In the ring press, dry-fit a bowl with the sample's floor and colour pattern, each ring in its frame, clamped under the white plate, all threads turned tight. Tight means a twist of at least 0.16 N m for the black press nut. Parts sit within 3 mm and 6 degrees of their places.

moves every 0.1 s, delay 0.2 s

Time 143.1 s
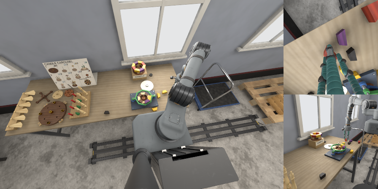C562 R590717388500600500544500410040e581589370

R473474492499481501500
R466475490499477501500
R460477488499473500500
R454479487499468500500
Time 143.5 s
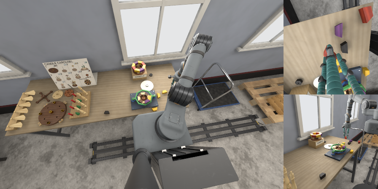C562 R581706385500600501564500423040e575577369

R449481486499463500500
R447485485499460500500
R445488484499460500500e458486494
R444491483499461500500e455491488
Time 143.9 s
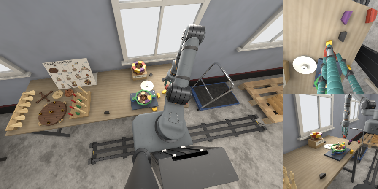C562 R560697379500600500594500466040e560566368

R442495478500460500500e451494485
R442499478500463501500
R447504481500470500500
R456509486500479500500
